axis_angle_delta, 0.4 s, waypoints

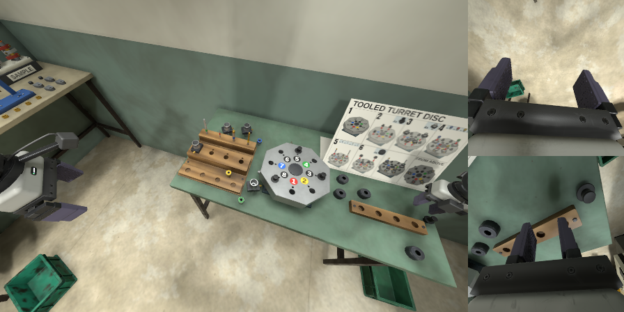R 399 -670 82, 0 1 -100, -65 -76 -1, 35. L 361 358 296, 11 -18 -98, -84 -54 0, 94. Base. Head 0 55. Camera 232 0 627, 57 0 -82, 0 -100 0

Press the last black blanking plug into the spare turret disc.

right position: -3.5 -6.2 -2.2; rotation: -0.01 0.00 -1.00 8.4
left position: 0.0 0.0 0.0
base: 0.0 0.0 0.0
head: -0.1 0.0
